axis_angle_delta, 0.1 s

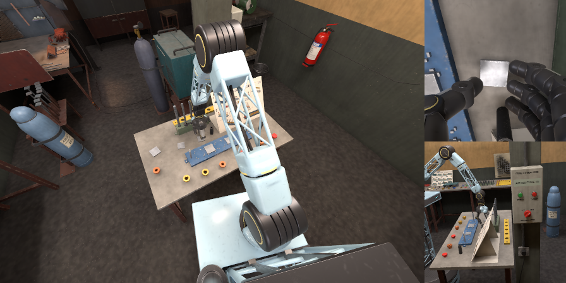R 696 130 55, 0 0 -100, 99 13 0, 34, tips 0 -30 176, 30 27 178, 0 27 178, -30 27 178. Camera 11 189 929, 57 -12 -82, -20 -98 0

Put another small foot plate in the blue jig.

position: -0.1 0.1 -1.3; rotation: -0.02 0.05 -1.00 0.9; gripper: 3.4; thumb: 0.0 0.0 0.0; index: 0.0 0.0 0.0; middle: 0.0 0.0 0.0; ring: 0.0 0.0 0.0
